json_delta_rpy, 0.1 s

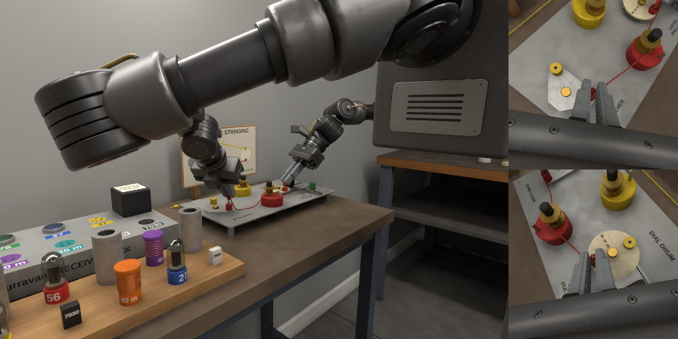R 508 -55 78, 22 67 -70, 95 -31 1, 8. L 506 173 84, 31 -58 -75, -89 -46 -1, 9. Base. Camera -110 659 309, 71 -67 -21, -68 -73 0

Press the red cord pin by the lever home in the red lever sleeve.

{"right": {"grip": 0.00}, "left": {"position": {"x": 0.0, "y": 0.7, "z": 0.0}, "grip": 0.00}}
